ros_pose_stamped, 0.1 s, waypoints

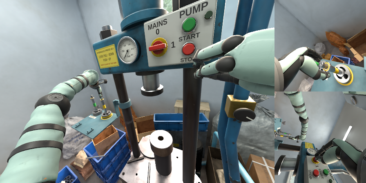R 373 93 1273, 68 69 -23, -52 68 52, 0, tips 11 35 104, 18 42 105, 4 42 105. L 462 747 1078, 0 -1 -100, -43 -90 1, 46, tips 13 -10 105, 17 -69 105, 3 -69 105. Base. Head 43 10. Camera 196 66 1311, 66 67 -34, 66 -73 -16
right_pose: {position: {x: 0.3732, y: 0.0926, z: 1.2727}, orientation: {x: -0.090, y: 0.778, z: 0.391, w: 0.484}}
right_gripper: {position: 0.0000}
right_thumb: {thumb_x: 0.0111, thumb_y: 0.0352, thumb_z: 0.1036}
right_index: {index_x: 0.0181, index_y: 0.0415, index_z: 0.1051}
right_middle: {middle_x: 0.0038, middle_y: 0.0416, middle_z: 0.1051}
left_pose: {position: {x: 0.4623, y: 0.7472, z: 1.0784}, orientation: {x: 0.975, y: -0.222, z: 0.001, w: 0.005}}
left_gripper: {position: 0.0458}
left_thumb: {thumb_x: 0.0129, thumb_y: -0.0104, thumb_z: 0.1046}
left_index: {index_x: 0.0175, index_y: -0.0689, index_z: 0.1055}
left_middle: {middle_x: 0.0032, middle_y: -0.0686, middle_z: 0.1052}
base: {forward: 0.0000, left: 0.0000, turn_left: 0.000}
head: {pan: 0.754, tilt: 0.168}

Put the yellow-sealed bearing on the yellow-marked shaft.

right_pose: {position: {x: 0.3729, y: 0.0926, z: 1.2728}, orientation: {x: -0.089, y: 0.778, z: 0.391, w: 0.484}}
right_thumb: {thumb_x: 0.0115, thumb_y: 0.0379, thumb_z: 0.1027}
right_index: {index_x: 0.0174, index_y: 0.0386, index_z: 0.1043}
right_middle: {middle_x: 0.0040, middle_y: 0.0413, middle_z: 0.1054}
left_pose: {position: {x: 0.4537, y: 0.7420, z: 1.1076}, orientation: {x: 0.975, y: -0.224, z: 0.000, w: 0.004}}
left_gripper: {position: 0.0496}
left_thumb: {thumb_x: 0.0130, thumb_y: -0.0081, thumb_z: 0.1045}
left_index: {index_x: 0.0174, index_y: -0.0707, index_z: 0.1054}
left_middle: {middle_x: 0.0032, middle_y: -0.0705, middle_z: 0.1051}
base: {forward: 0.0007, left: 0.0001, turn_left: 0.000}
head: {pan: 0.752, tilt: 0.170}
